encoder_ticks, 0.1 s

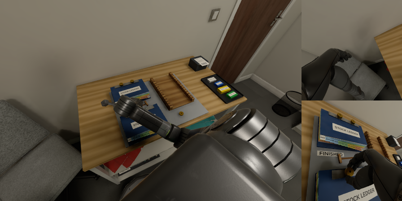R joints 15 14 -26 112 -17 -107 66, 427 -214 83, 0 0 -100, 67 -74 0, 19, tips 15 30 124, 24 65 125, 5 63 125, -10 43 56, -22 42 51. L joints 86 34 -50 97 58 -106 47, 525 174 440, 0 0 -100, -100 0 0, 96, tips 15 12 123, 21 -106 124, 4 -106 125, -13 -107 122, -28 -104 102. Torso joints 375. Base. Head -38 50. Camera 54 -47 662, 50 -40 -77, -62 -79 0
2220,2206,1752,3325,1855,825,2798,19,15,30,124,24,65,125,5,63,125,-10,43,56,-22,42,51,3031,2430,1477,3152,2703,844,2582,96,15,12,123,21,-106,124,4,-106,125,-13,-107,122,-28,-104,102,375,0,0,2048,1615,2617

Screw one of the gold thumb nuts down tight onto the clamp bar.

2224,2198,1750,3319,1844,815,2809,4,19,41,121,23,57,123,5,58,123,-10,42,56,-21,41,51,3031,2430,1478,3153,2704,843,2582,96,15,12,123,21,-106,124,4,-106,125,-13,-107,122,-28,-104,102,375,0,0,2048,1615,2617
